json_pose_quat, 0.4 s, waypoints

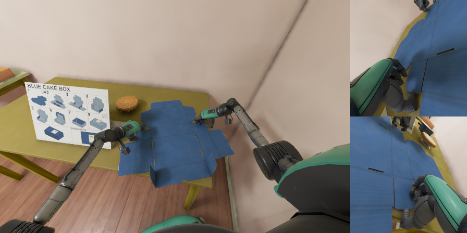R 541 -357 0, 6 8 -99, 56 82 10, 25, tips 15 19 107, 17 73 108, 6 44 74, -10 40 66, -21 39 60. L 588 25 6, 34 -12 -93, -46 84 -28, 24, tips 15 -19 107, 17 -73 107, 6 -44 75, -10 -40 66, -22 -39 59. Base. Head -18 42. Camera 105 -26 592, 67 -23 -71, -31 -95 2
{"right": {"position": [0.541, -0.357, 0.000], "rotation": [0.017, 0.292, 0.955, 0.049], "gripper": 0.025, "thumb": [0.015, 0.019, 0.107], "index": [0.017, 0.073, 0.108], "middle": [0.006, 0.044, 0.074], "ring": [-0.010, 0.040, 0.066], "little": [-0.021, 0.039, 0.060]}, "left": {"position": [0.588, 0.025, 0.006], "rotation": [0.152, -0.258, 0.948, -0.105], "gripper": 0.024, "thumb": [0.015, -0.019, 0.107], "index": [0.017, -0.073, 0.107], "middle": [0.006, -0.044, 0.075], "ring": [-0.010, -0.040, 0.066], "little": [-0.022, -0.039, 0.059]}, "base": [0.000, 0.000, 0.000], "head": [-0.313, 0.727]}

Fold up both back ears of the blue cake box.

{"right": {"position": [0.543, -0.340, 0.039], "rotation": [0.044, 0.291, 0.945, 0.141], "gripper": 0.012, "thumb": [0.020, 0.023, 0.106]}, "left": {"position": [0.585, 0.006, 0.049], "rotation": [0.177, -0.247, 0.931, -0.204], "gripper": 0.021, "thumb": [0.021, -0.022, 0.106], "middle": [0.006, -0.043, 0.074], "little": [-0.021, -0.039, 0.060]}}
